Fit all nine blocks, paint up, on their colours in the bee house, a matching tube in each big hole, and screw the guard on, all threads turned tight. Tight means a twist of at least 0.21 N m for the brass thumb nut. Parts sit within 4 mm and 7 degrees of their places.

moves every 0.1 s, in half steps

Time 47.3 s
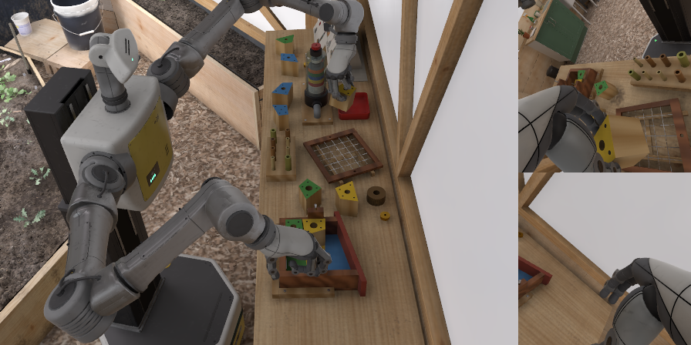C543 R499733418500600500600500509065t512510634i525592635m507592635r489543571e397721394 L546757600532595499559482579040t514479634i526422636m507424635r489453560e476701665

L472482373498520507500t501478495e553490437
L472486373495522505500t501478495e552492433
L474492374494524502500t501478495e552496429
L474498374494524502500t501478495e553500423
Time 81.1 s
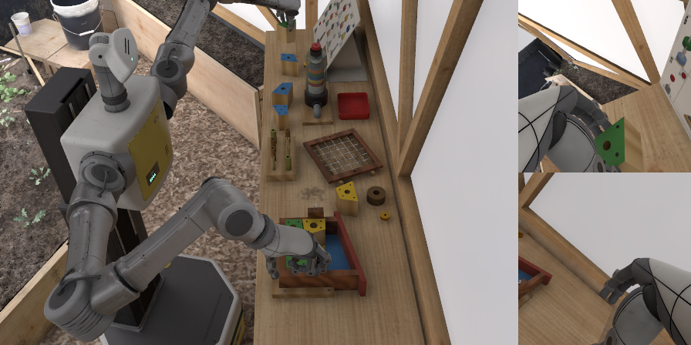C543 R499733418500600500600500509065t512510634i525592635m507592635r489543571e397722394 L510779757500600501528500404046t513484634i526421636m507422636r489454560e438710690

L530378452498508501500t501477496
L533382441498510501500t501477496
L536390429500512500500t501477496
L539398418501514502500t501477496
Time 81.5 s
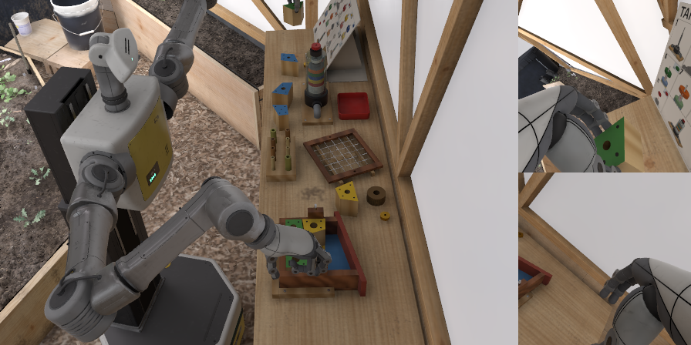C543 R499733418500600500600500509065t512510634i525592635m507592635r489543571e397722394 L517755746501600500522500402046t513484634i526421636m507422636r489454560e437708690

L542408407501516502500t501477496
L544418400500518500500t501477496
L544430392498520501500t501477496
L544440385498522501500t501477496
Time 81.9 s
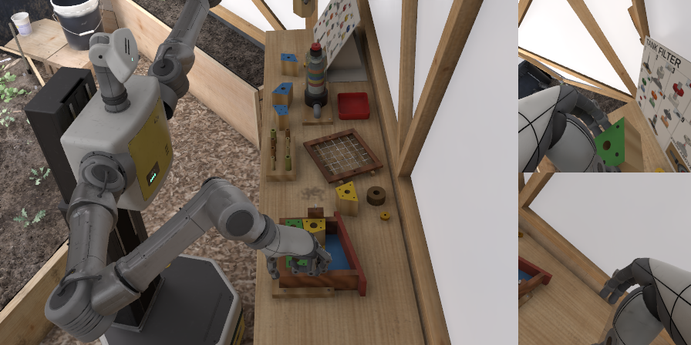C543 R499733418500600500600500509065t512510634i525592635m507592635r489543571e397722394 L526738727500600501509501400046t513484634i526421636m507422636r489454560e440706688

L544450379498524501500t501477496
L541458376500526500500t501477496
L536464373500526500500t501477496e534484482
L532472370498526501500t501477496e536482479
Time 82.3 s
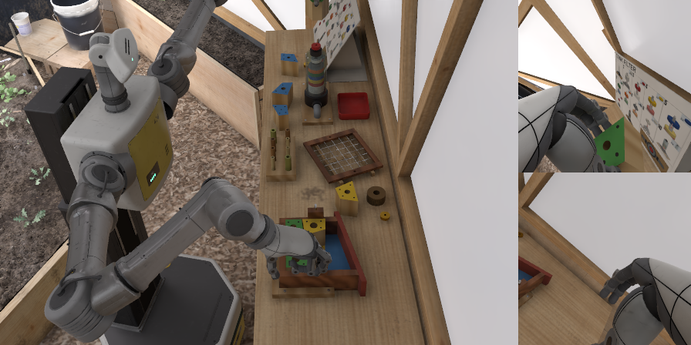C543 R499733418500600500600500509065t512510634i525592635m507592635r489543571e397722394 L535729702500600501492501400046t513484634i526421636m507422636r489454560e446704685

L528478365498526501500t501477496e537482477
L524488364499526502500t500477496
L517496364498526501500t500477496
L513502365498526501500t500477496
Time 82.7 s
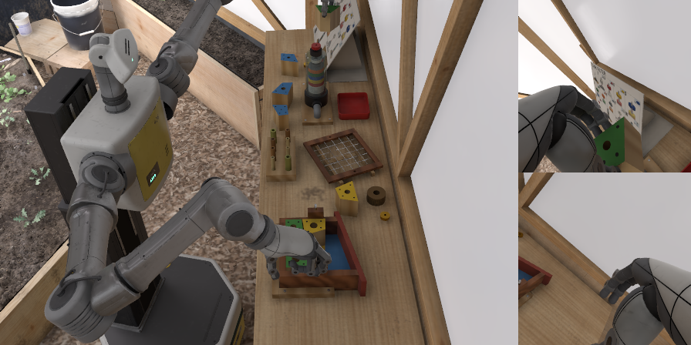C543 R499733418500600500600500509065t512510634i525592635m507592635r489543571e397722394 L540726678500600501476501403046t513484634i526421636m507422636r489454560e452701681

L509510364498526501500t500477496
L507514363498528501500t500477496
L503518364498528501500t500477496
L503518364499526502500t500477496e548484463
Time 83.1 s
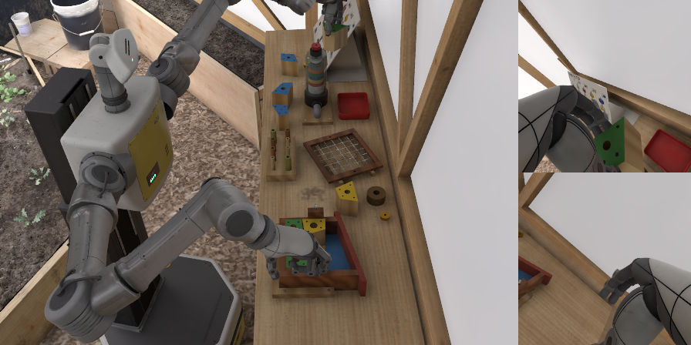C543 R499733418500600500600500509065t512510634i525592635m507592635r489543571e397722394 L542729647501600501456501410046t513484634i526421636m507422636r489454560e460699676

L503520364499526502500t500477496e552482456
L503520364498526501500t500477496e555484451
L501520366498526501500t500477496
L499518367498526501500t500477496
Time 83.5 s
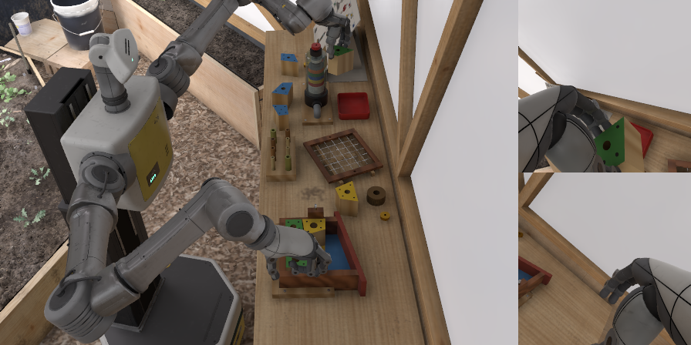C543 R499733418500600500600500509065t512510634i525592635m507592635r489543571e397722394 L543733619500600501440501420046t513484634i526421636m507422636r489454560e471696667

L496520368498526501500t500477496
L492522369498526501500t500477496e556490434
L485524369498526501500t500477496e553490431
L480524371498526501500t500477496e550492427
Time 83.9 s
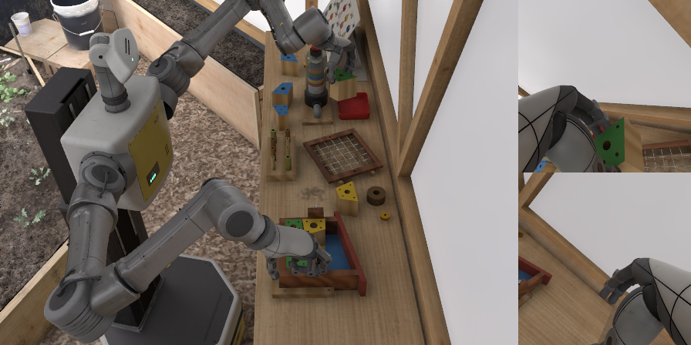C543 R499733418500600500600500509065t512510634i525592635m507592635r489543571e397721394 L542738592500600501427501432046t513484634i526421636m507422636r489454560e482694654

L474526372498526501500t500477496
L468528374498526501500t500477496
L463530377498526501500t500477496
L457530379498526501500t500477496
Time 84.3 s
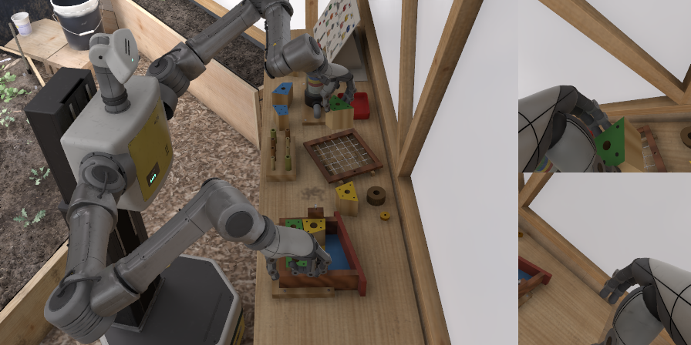C543 R499733418500600500600500509065t512510634i525592635m507592635r489543571e397722394 L537743568500600501417501445046t513484634i526421636m507422636r489454560e492694638

L450530383498526501500t500477496e534502415
L446532384498526501500t500477496e531502412
L444532385498524501500t499477496e528506409
L444534385498524501500t499477496e527512405
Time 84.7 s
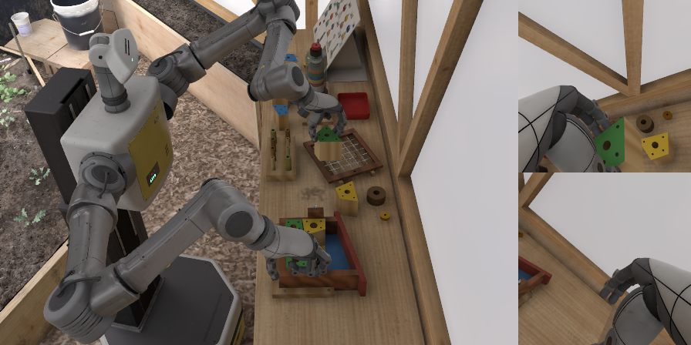C543 R499733418500600500600500509065t512510634i525592635m507592635r489543571e397721394 L526751540500600501407500463046t513484634i526421636m507422636r489454560e498694620

L445534387498524501500t499477496e520512403
L445532389498524501500t499477496
L443532389498524501500t499477496
L443532387498526501500t499477496
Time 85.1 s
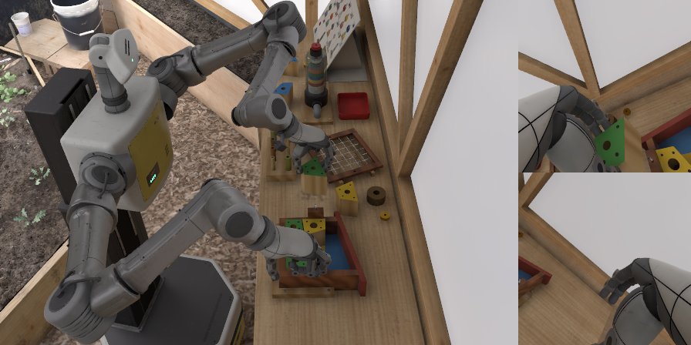C543 R499733418500600500600500509065t512510634i525592635m507592635r489543571e397722394 L514758516500600501402500480046t513484634i526421636m507422636r489454560e502697598

L445532389498526501500t499477496
L448532392496524499500t499477496m500511496
L456534413496518499500t499477496e491522419
L467538437498514501500t499477496
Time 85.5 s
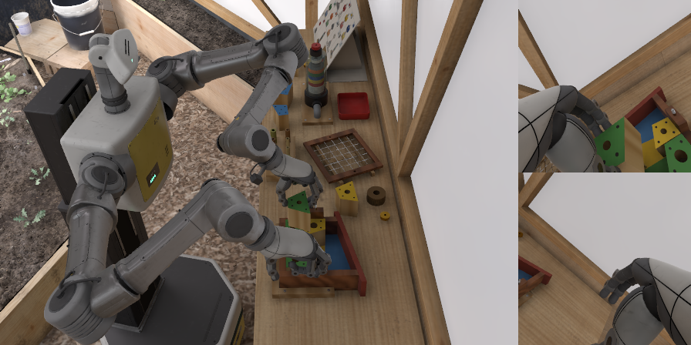C543 R499733418500600500600500509065t512510634i525592635m507592635r489543571e397722394 L504766493499600500400499496046t513484634i526421636m507422635r489454560e501702578

L482544466498508501500t499477496
L492550486498504501500t499477496
L500548500t499477496
L501538502t499477496
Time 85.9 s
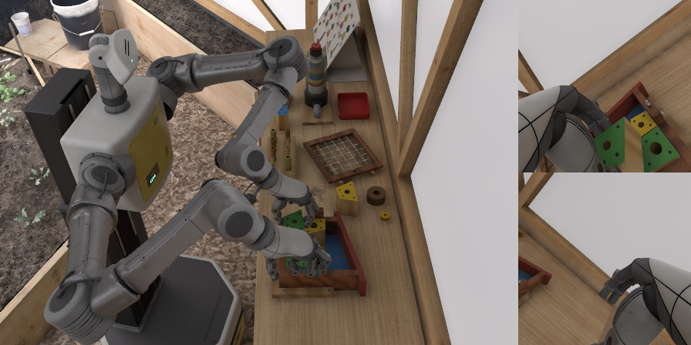C543 R499733418500600500600500509065t512510634i525592635m507592635r489543571e397722394 L502776488499600500400499500046t513484634i526421636m507422635r489454560e501708573

L499522504t499477496
Lt499477496
Lt499477496
L499496502t499477496
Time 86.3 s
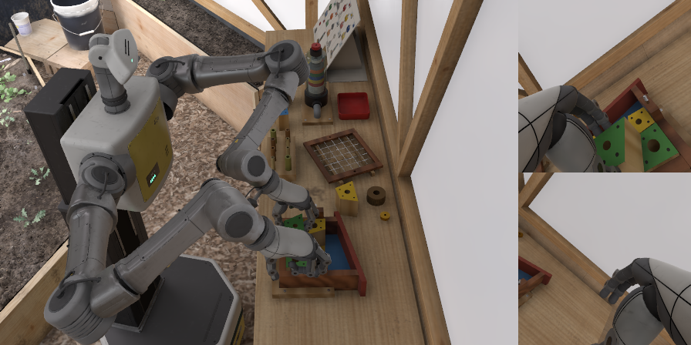C543 R499733418500600500600500509065t512510634i525592635m507592635r489543571e397722394 L502779488499600500400499500046t513484634i526421636m507422635r489454560e502710572

Lt499477496
Lt499477496
Lt499477496
L499496504t499477496
Lt499477496
L499498504t499477496
Lt499477496
Lt499477496
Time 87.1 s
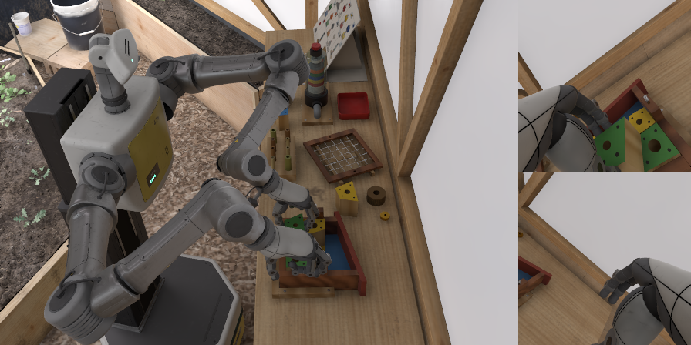C543 R499733418500600500600500509065t512510634i525592635m507592635r489543571e397722394 L502779488499600500400499500046t513484634i526421636m507422635r489454560e502710573

L498498507499500498500t499477496
L499500511499500496500t499477496
L499500513t499477496
L500500508498500499500t499477496
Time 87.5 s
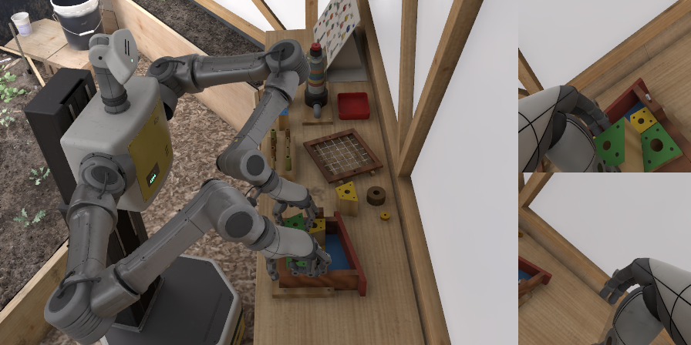C543 R499733418500600500600500509065t512510634i525592635m507592635r489543571e397722394 L502780490501600499400501500046t513484634i526421636m507422635r489454560e502710574

Lt499477496
Lt499477496
Lt499477496
Lt499477496
L499498502t499477496
L501500502t499477496
L501504502t499477496
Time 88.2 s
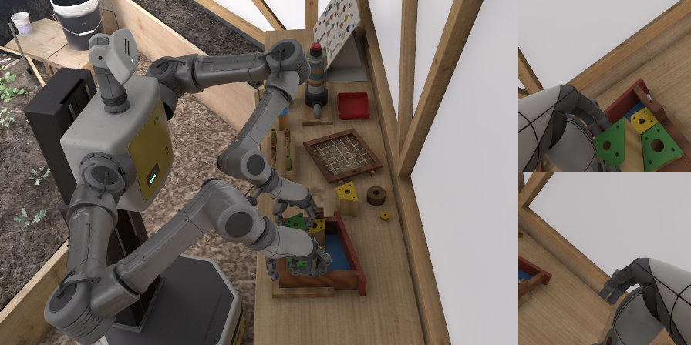C543 R499733418500600500600500509065t512510634i525592635m507592635r489543571e397722394 L502780490501600499400501500046t513484634i526421636m507422635r489454560e503711574

L501508502t499477496
L499510502t499477496
L499510502t499477496
Lt499477496
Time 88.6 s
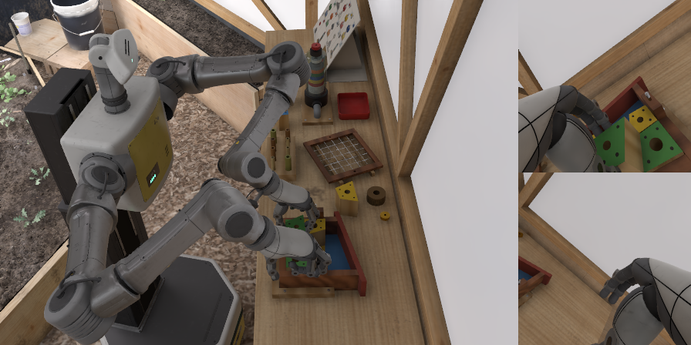C543 R499733418500600500600500509065t512510634i525592635m507592635r489543571e397722394 L502782490501600499400501500046t513484634i526421636m507422635r489454560e503712574

Lt499477496
L499496502500500500500t499477496
Lt499477496
L499506502t499477496
L499522502t499477496
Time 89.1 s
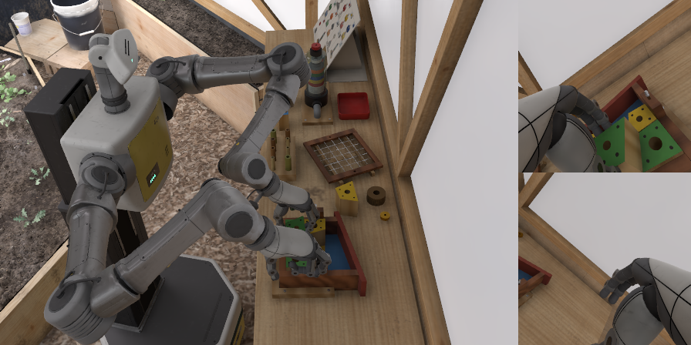C543 R499733418500600500600500509065t512510634i525592635m507592635r489543571e397722394 L502783490501600499400501500046t513484634i526421636m507422635r489454560e503713574

L499534502t499477496
L499540502t499477496e501522489
L497542503t499477496
L497542503t499477496
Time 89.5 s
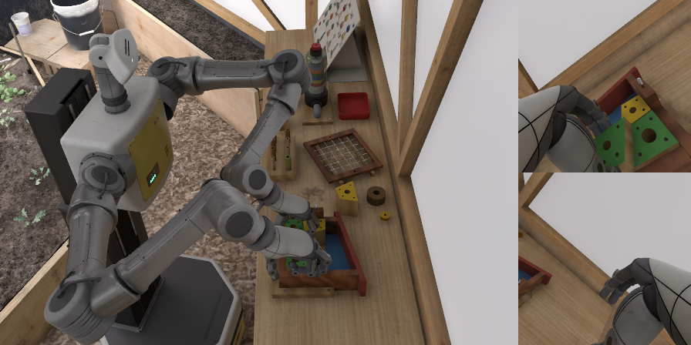C543 R499733418500600500600500509065t512510634i525592635m507592635r489543571e397722394 L502793490501600499400501500046t513484634i526421636m507422635r489454560e503717572

L497536503500500500500t499477496
L499526502t499477496
L497514503t499477496
L497504503t499477496
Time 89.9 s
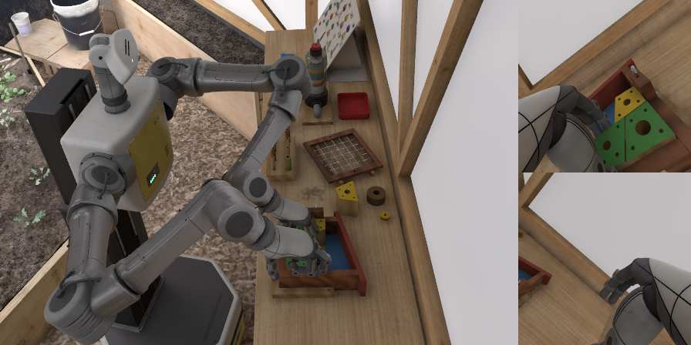C543 R499733418500600500600500509065t512510634i525592635m507592635r489543571e397722394 L502798490501600499400501500046t513484634i526421636m507422635r489454560e504722571

Lt499477496
Lt499477496
Lt499477496
Lt499488499i499506499m500506499
Lt500501500i500501500m500501500
L499498502i500499500m500499500
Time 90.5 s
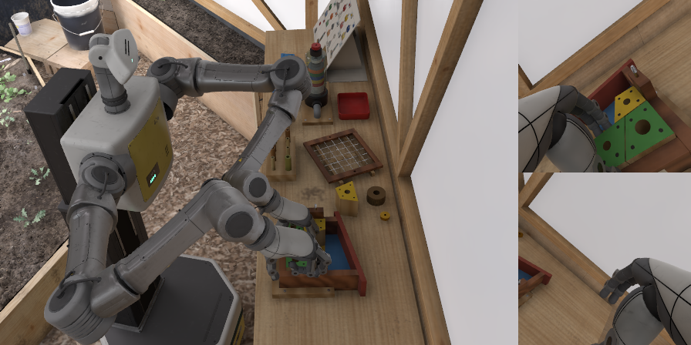C543 R499733418500600500600500509065t512510634i525592635m507592635r489543571e397722394 L502798490501600499400501500048t513485634i526421636m507422636r489454560e504722571

Li500499500
Lt500499500i500499500m500499500
Lt500501500i500499500m500499500
Lt499504500i500495500m500495500r500500501
Li500493500m500492500r500502505
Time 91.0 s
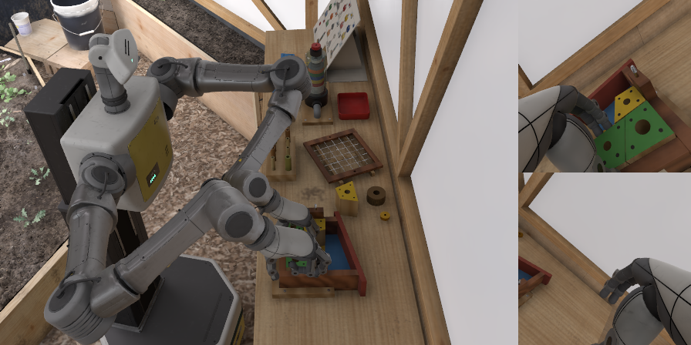C543 R499733418500600500600500509065t512510634i525592635m507592635r489543571e397722394 L502798490501600499400501500053t512488634i526418636m507419636r489454560e504722571

Lt500501500m500494500r500503507
Lt500498500i500498500r500503507
L499486502t501496500r500501506
L499462502r500500504
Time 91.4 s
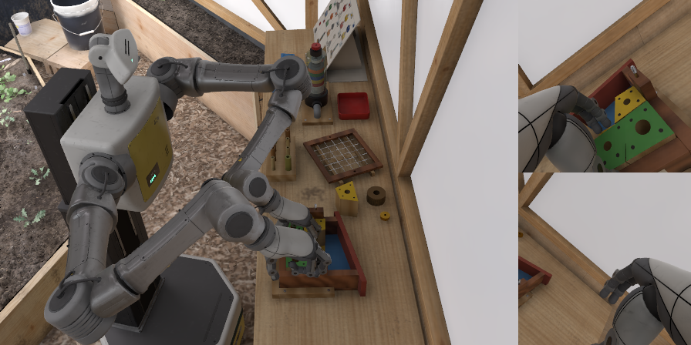C543 R499733418500600500600500509065t512510634i525592635m507592635r489543571e397722394 L502798490501600499400501500059t512488634i526413636m507413636r489457568e504721572

L499446502
L499444502
L499460502t500499500r500500501e494470500
L499478502e495482495
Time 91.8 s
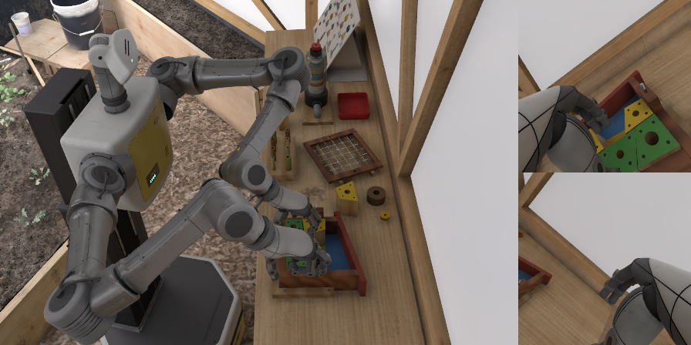C543 R499733418500600500600500509065t512510634i525592635m507592635r489543571e397722394 L502787490501600499400501500057t513486634i526413636m507413636r489457571e503715573

Le499500498
hold
hold
L499488502
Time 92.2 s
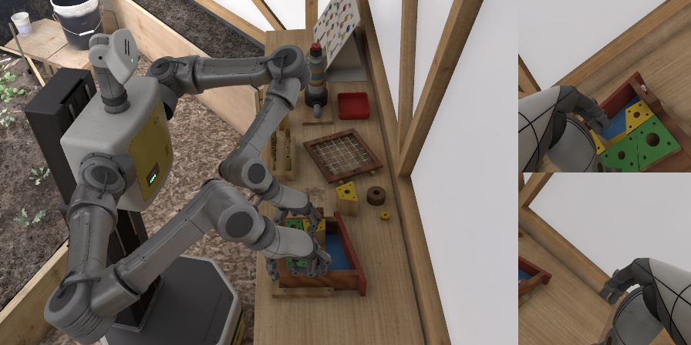C543 R499733418500600500600500509065t512510634i525592635m507592635r489543571e397722394 L502787490501600499400501500056t513485634i526413636m507413636r489457571e503714573

L499478502
L499474502
L499476502
hold
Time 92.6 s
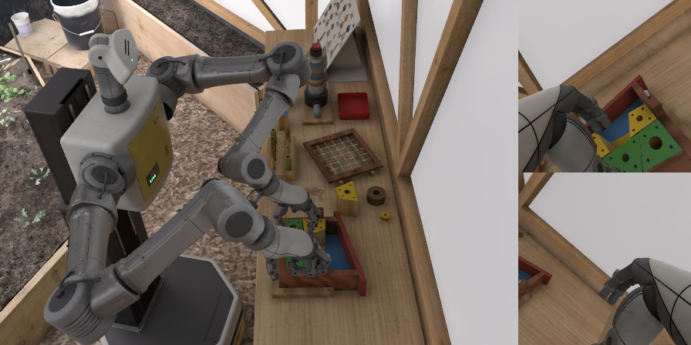C543 R499733418500600500600500509065t512510634i525592635m507592635r489543571e397722394 L502783490501600499400501500056t513485634i526413636m507413636r489457571e503712574

L499494502
hold
hold
B501497505
B502488518
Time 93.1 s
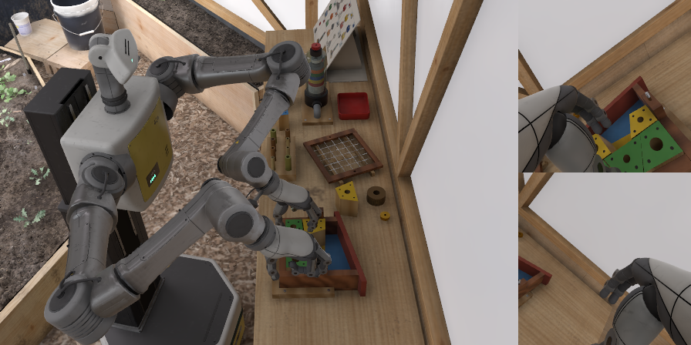C543 R499733418500600500600500509065t512510634i525592635m507592635r489543571e398722394 L502782490501600499400501500056t513485634i526413636m507413636r489457571e503712574

B504477537
B506468552
B508463558
B507464556
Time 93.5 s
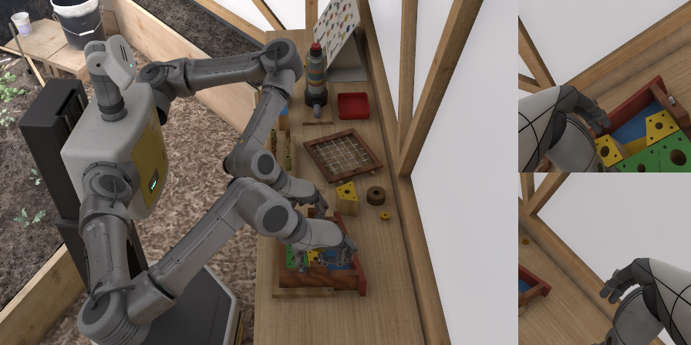C543 R515733423500600501597500522065t512510634i525592635m507592635r489543571e418722386 L509782495501600499401501487056t513485634i526413636m507413636r489457571e498712578

B506471547
B503482530
hold
hold
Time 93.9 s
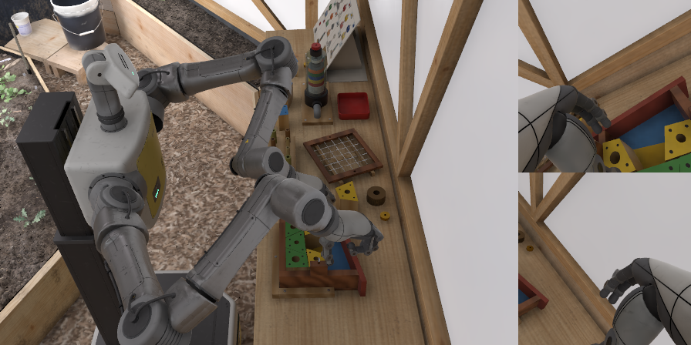C543 R526734428500600500595500531065t512510634i525592635m507592635r489543571e433721382 L513782499501600499403501477056t513485634i526413636m507413636r489457571e494712581

hold
hold
hold
hold
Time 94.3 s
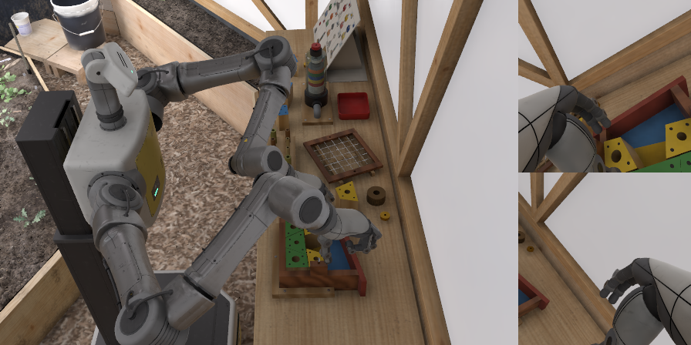C543 R526733428500600500595500531065t512510634i525592635m507592635r489543571e432722382 L513782499501600499403501477056t513485634i526413636m507413636r489457571e494712581

hold
hold
hold
hold
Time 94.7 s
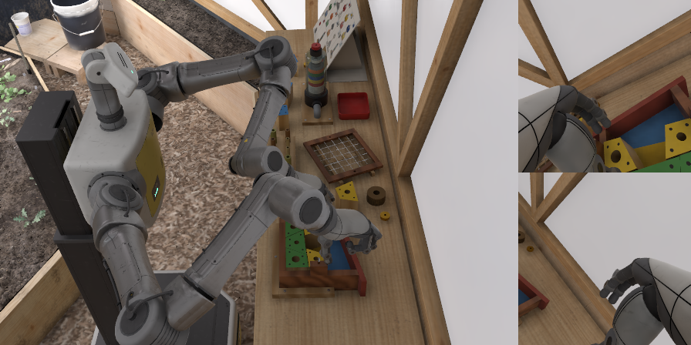C543 R526733428500600500595500531065t512510634i525592635m507592635r489543571e432722382 L513782499501600499403501477056t513485634i526413636m507413636r489457571e494712581

hold
Le508534506
Le515576508
Le515600510
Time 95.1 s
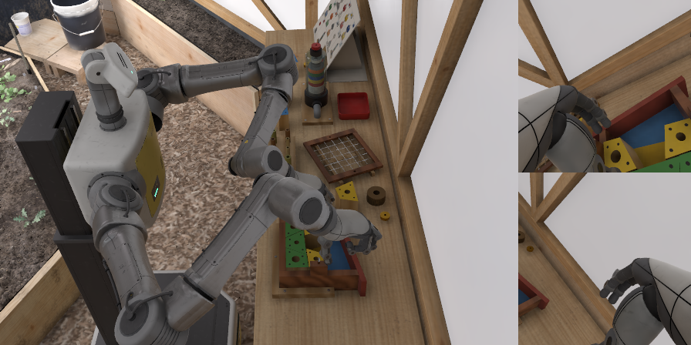C543 R526733428500600500595500531065t512510634i525592635m507592635r489543571e432722382 L513782499501600499403501478056t513485634i526413636m507413636r489457571e495718582

Le511610503
Re502498501 Le505608495
Le499604488
Le494594487
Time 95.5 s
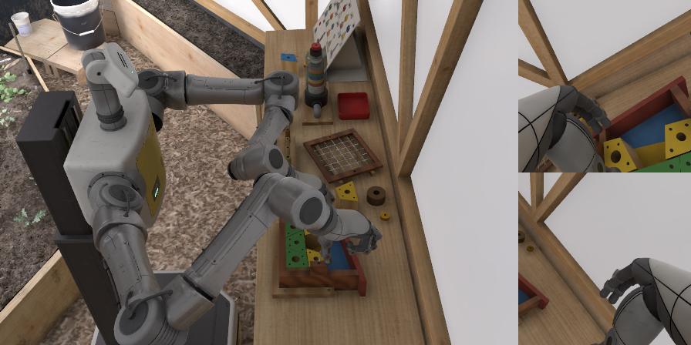C543 R526733428500600500595500531065t512510634i525592635m507592635r489543571e432721382 L513782499501600499403500477056t513485634i526413636m507413636r489457571e497740582

hold
hold
hold
L500490523502504499500t500501500i500499499m499499499e503480526
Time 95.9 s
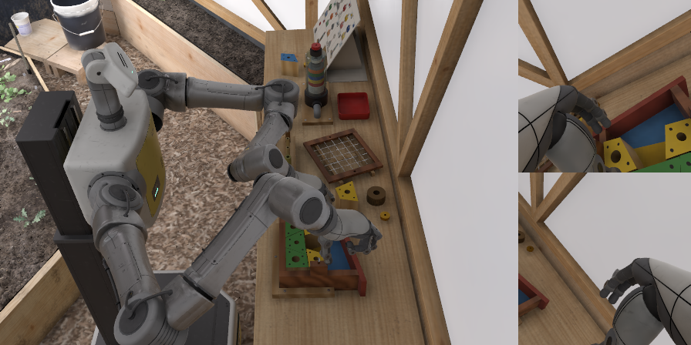C543 R526733428500600500595500531065t512510634i525592635m507592635r489543571e432721382 L513782499501600499403501477056t513485634i526413636m507413636r489457571e496746581

L504484549502510499500t499504500i500495499m499496499e505456555
L507474581504516499500t499507500i500492500m500492500e503440591
L507466604506520500500e495452612
L507462621507524502500e484468632
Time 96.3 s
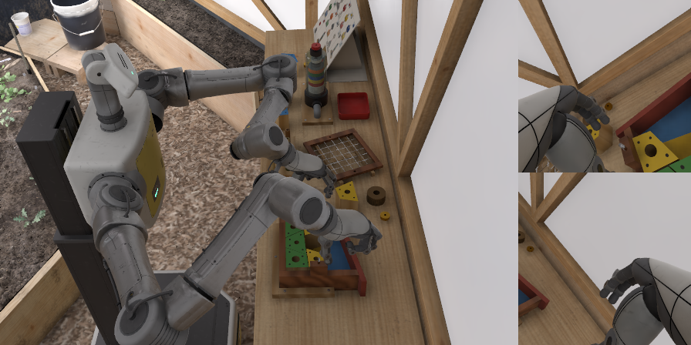C543 R526733428500600500595500531065t512510634i525592635m507592635r489543571e432721382 L514776517502600503401502490070t512492634i526406636m507405636r489457571e496736598

L505460627505526503500m500499500e470478644
Re507506502 L502460630504526501500t500501500e458476645
L498458630504524501500e443474643
L493460629502524501500e427474644
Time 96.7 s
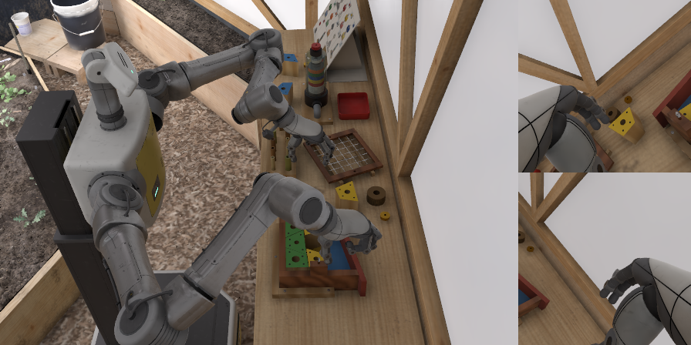C543 R526733428500600501595500531065t512510634i525592635m507592635r489543571e432722382 L515768544502600505400501509071t511493634i526405636m507405636r489457571e487731629

L489458630501524502500e410478644
L484458632499524502500e392476639
L479458631497524503500e375468629
L475462630497524503500
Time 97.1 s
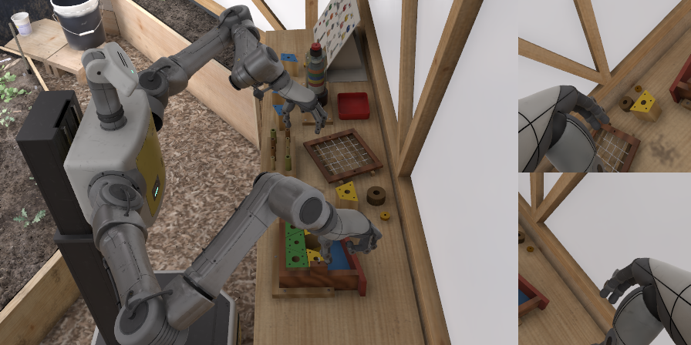C543 R526733428500600501595500531065t512510634i525592635m507592635r489543571e432722382 L511760570501600503404500527071t511493634i526405636m507405636r489457571e465725658

L473466631496522501500
L471472631498520501500
L469482632500520500500
L469494632503518497500
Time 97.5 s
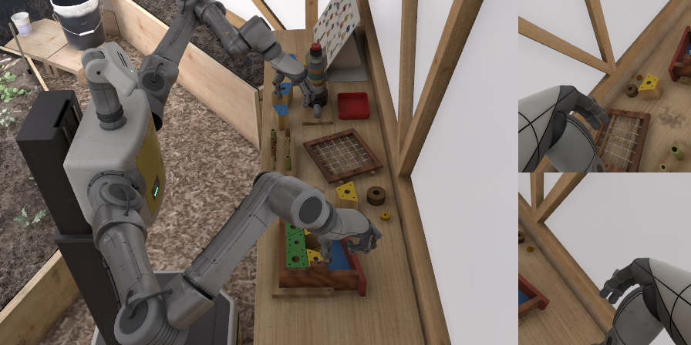C543 R526733429500600501595500531065t512510634i525592635m507592635r489543571e432722382 L505755597502600502409501541071t511493634i526405636m507405636r489457571e431716676

L469506632505516496500
L470520629509514495500
L471532625509512495500
L477544623509508495500
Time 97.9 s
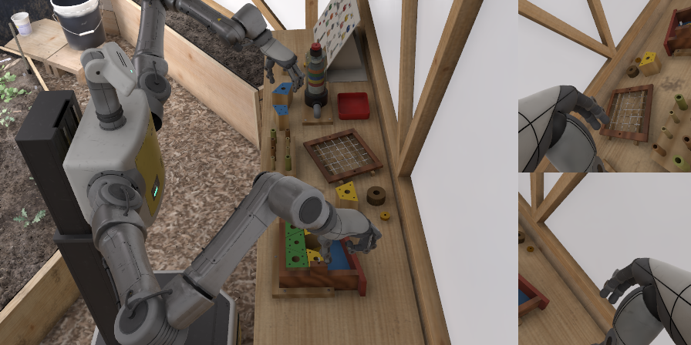C543 R526733428500600500595500531065t512510634i525592635m507592635r489543571e432722382 L499761624506600506413502550071t511493634i526405636m507405636r489457571e400702677

L485552621506504498500e442474487
L490562619e471492494
L498566617499500502500
L504570615497496503500
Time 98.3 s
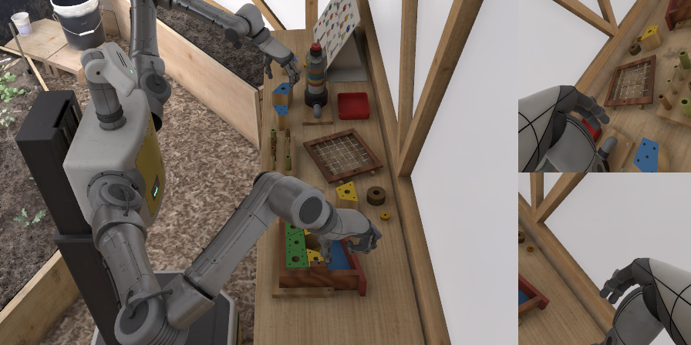C543 R526733429500600500595500531065t512510634i525592635m507592635r489543571e432722382 L498774649505600506414502550071t511493634i526405636m507405636r489457571e392698675

L507572612495492505500
L509570604493492506500
L510564593493492506500
L509550568495494505500
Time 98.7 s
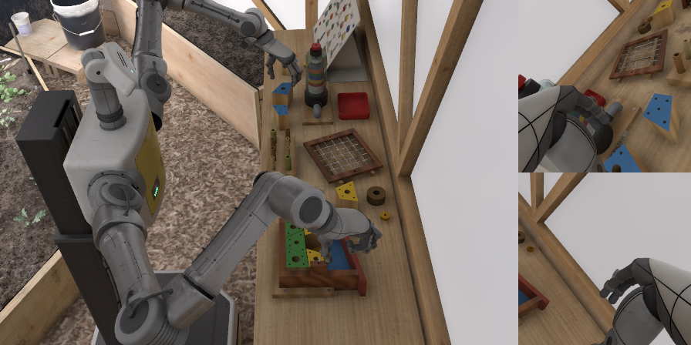C543 R526733429500600500595500531065t512510634i525592635m507592635r489543571e432722382 L500788670501600501411501545071t511493634i526405636m507405636r489457571e397703677

L507532546497496503500
L502514522
hold
hold
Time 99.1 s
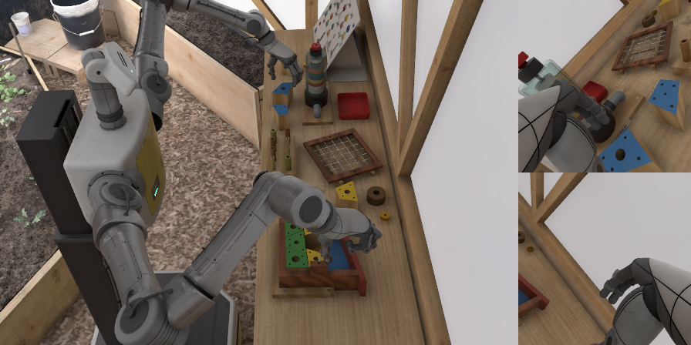C543 R526733429500600500595500531065t512510634i525592635m507592635r489543571e432722382 L501792674500600499410501544071t511493634i526405636m507405636r489457571e400705678

hold
hold
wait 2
L497498497
hold
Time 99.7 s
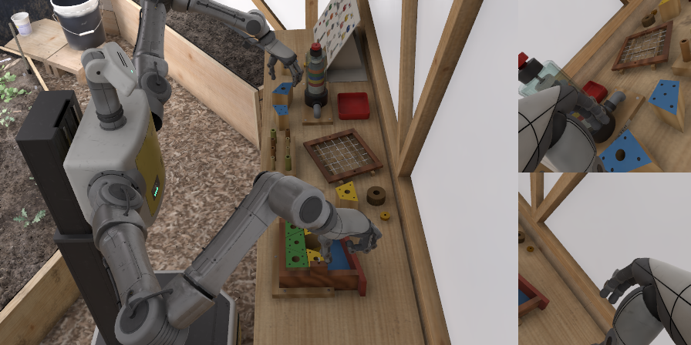C543 R526733429500600500595500531065t512510634i525592635m507592635r489543571e432722382 L501792674500600500410500544071t511493634i526405636m507405636r489457571e400705678

hold
hold
L500520500
L500542500
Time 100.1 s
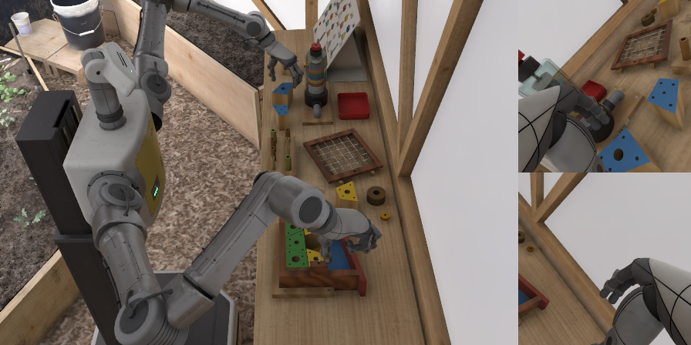C543 R526733429500600500595500531065t512510634i525592635m507592635r489543571e432722382 L501794673500600500410500544071t511493634i526405636m507405636r489457571e401705678

L498548501501498502500
L498536501
L498518499
hold
